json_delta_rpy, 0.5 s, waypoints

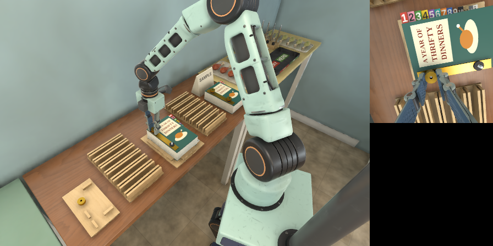R 464 -185 90, 0 0 -100, -95 30 0, 24. Base. Camera 122 378 744, 24 -68 -69, -93 -36 2

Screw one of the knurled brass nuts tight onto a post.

{"arm": {"position": {"x": 1.1, "y": -2.1, "z": -1.1}, "rotation": {"roll": 0.0, "pitch": -0.5, "yaw": -63.2}, "grip": 0.00}, "base": {"forward": 0.0, "left": -0.1, "turn_left": 0.0}}
